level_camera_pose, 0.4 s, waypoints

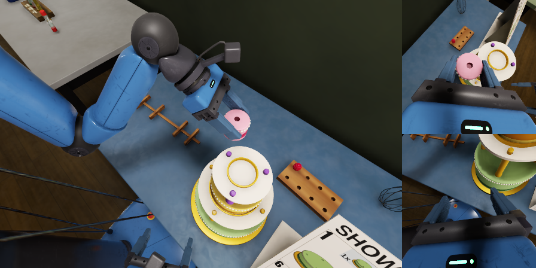R -89 515 16, 14 71 69, 98 0 -20, 94. L 71 343 234, 67 70 -26, -37 0 -93, 53. Base. Camera 669, -2 86 52, 100 2 0
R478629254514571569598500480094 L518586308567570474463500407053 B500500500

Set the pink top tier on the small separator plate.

R478629254515571569598500479094 L520574289559570460444500417044
